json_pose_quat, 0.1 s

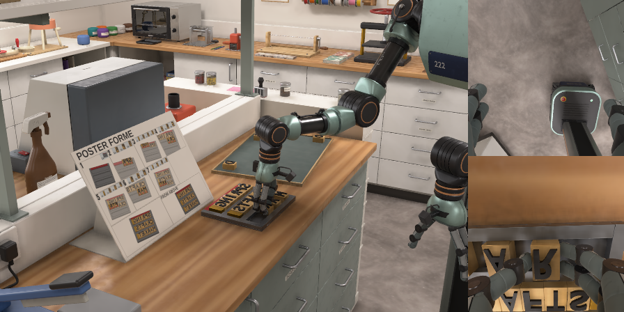R 587 -252 31, 2 -7 -100, 87 50 -2, 25, tips 0 -22 146, 12 21 146, -12 21 147. L 497 282 107, 0 0 -100, 0 -100 0, 126, tips 0 75 145, 12 -74 147, -12 -74 147. Base. Camera 1453 972 760, -49 -79 -36, -85 53 0
{"right": {"position": [0.587, -0.252, 0.031], "rotation": [0.026, 0.500, 0.865, -0.025], "gripper": 0.025, "thumb": [0.000, -0.022, 0.146], "index": [0.012, 0.021, 0.146], "middle": [-0.012, 0.021, 0.147]}, "left": {"position": [0.497, 0.282, 0.107], "rotation": [0.000, 1.000, 0.000, -0.001], "gripper": 0.126, "thumb": [0.000, 0.075, 0.145], "index": [0.012, -0.074, 0.147], "middle": [-0.012, -0.074, 0.147]}, "base": [0.000, 0.000, 0.000]}

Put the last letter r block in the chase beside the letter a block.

{"right": {"position": [0.583, -0.256, 0.024], "rotation": [-0.006, 0.500, 0.866, -0.006], "gripper": 0.010, "thumb": [0.000, -0.011, 0.142], "index": [0.012, 0.013, 0.144], "middle": [-0.012, 0.012, 0.144]}, "left": {"position": [0.498, 0.282, 0.107]}}
